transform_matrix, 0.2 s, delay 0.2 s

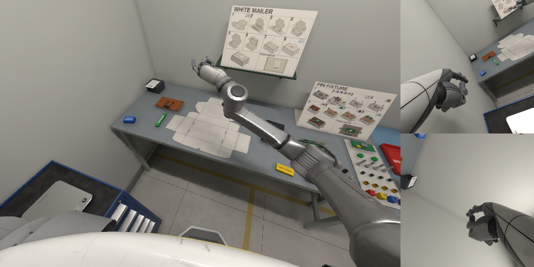R 760 84 1269, 99 6 11, -9 97 23, 0, tips 27 86 102, 31 118 131, 5 44 71, -10 41 64. L 238 755 1316, 0 0 -100, -100 0 0, 0, tips 27 -86 101, 31 -118 131, 6 -43 70, -11 -41 64. Base. Head 10 50. Camera 129 16 1547, 63 11 -77, 17 -99 0
right matrix: 0.089 -0.089 0.992 0.760 0.242 0.968 0.065 0.084 -0.966 0.235 0.107 1.269; gripper: 0.000; thumb: 0.027 0.086 0.102; index: 0.031 0.118 0.131; middle: 0.005 0.044 0.071; ring: -0.010 0.041 0.064
left matrix: 0.000 -1.000 -0.002 0.238 -1.000 0.000 -0.002 0.755 0.002 0.002 -1.000 1.316; gripper: 0.000; thumb: 0.027 -0.086 0.101; index: 0.031 -0.118 0.131; middle: 0.006 -0.043 0.070; ring: -0.011 -0.041 0.064
base: 0.000 0.000 0.000
head: 0.169 0.880

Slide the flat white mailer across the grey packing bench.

right matrix: -0.209 0.592 0.778 0.769 0.866 0.481 -0.134 -0.032 -0.454 0.646 -0.613 1.098; middle: 0.006 0.044 0.070
left matrix: 0.001 -1.000 -0.002 0.238 -1.000 -0.001 -0.002 0.755 0.002 0.002 -1.000 1.316; thumb: 0.027 -0.085 0.102; index: 0.031 -0.119 0.131; middle: 0.006 -0.043 0.069
head: 0.171 0.879
